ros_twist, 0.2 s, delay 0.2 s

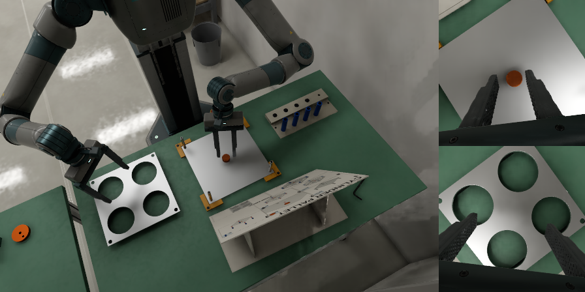R 502 -366 117, 21 21 -96, 71 -71 0, 113. L 542 18 50, 31 -15 -94, -43 -90 0, 45. Base. Camera 1015 -162 1013, -46 15 -87, 44 90 -7

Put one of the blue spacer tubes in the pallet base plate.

right_twist: {linear: {x: 0.000, y: 0.000, z: 0.000}, angular: {x: 0.00, y: 0.00, z: 0.00}}
right_gripper: {position: 0.113}
left_twist: {linear: {x: -0.031, y: 0.209, z: 0.119}, angular: {x: -0.01, y: -0.01, z: 0.39}}
left_gripper: {position: 0.040}
cmd_vel: {linear: {x: 0.000, y: 0.000}, angular: {z: 0.00}}
